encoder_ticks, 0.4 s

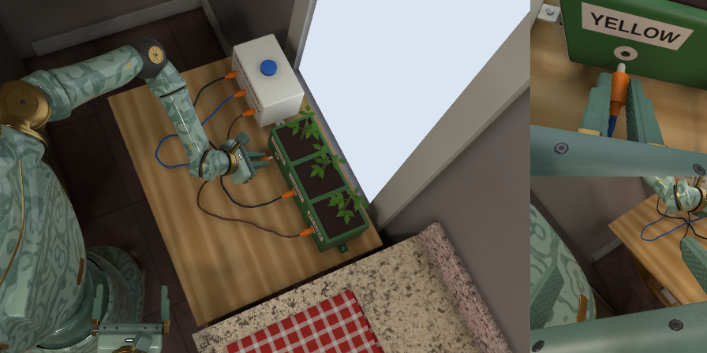R joints 23 37 -14 139 -102 86 -49, 295 -68 346, -11 95 -30, 98 6 -16, 110. L joints 71 48 -111 93 26 -76 -41, 556 356 48, 72 35 -60, 44 -90 0, 15. Torso joints 360. Base. Camera 458 -247 1460, 7 36 -93, 100 4 9
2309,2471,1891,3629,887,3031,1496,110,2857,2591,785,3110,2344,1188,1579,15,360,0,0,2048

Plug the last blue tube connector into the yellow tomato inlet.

2309,2471,1891,3629,887,3031,1495,110,2859,2586,787,3101,2344,1189,1574,0,360,0,0,2048
